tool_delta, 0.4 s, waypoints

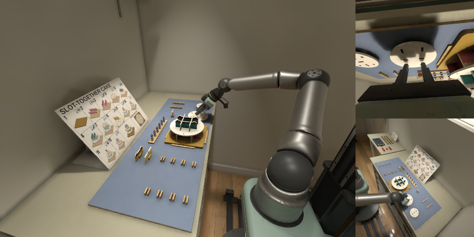R 107 465 878, -62 77 16, -25 0 -97, 34. Base. Camera 518, -2 50 86, 100 3 0

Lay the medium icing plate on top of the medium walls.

R509499509501498501500 B500500500
